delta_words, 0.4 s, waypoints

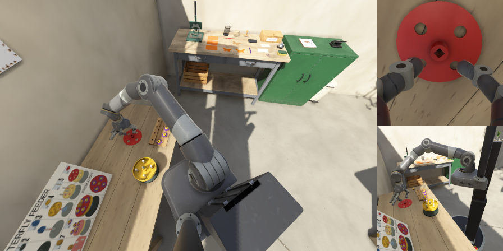R -470 865 482, 0 100 0, -97 0 -24, 44, tips 0 -35 176, 30 124 157, 0 33 178, -30 122 159. Base. Camera 942, 0 85 53, 100 0 0

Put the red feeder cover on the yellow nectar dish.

R right 1 down 43 close 18t500512500i500500500m500488500r500503497 B500500500
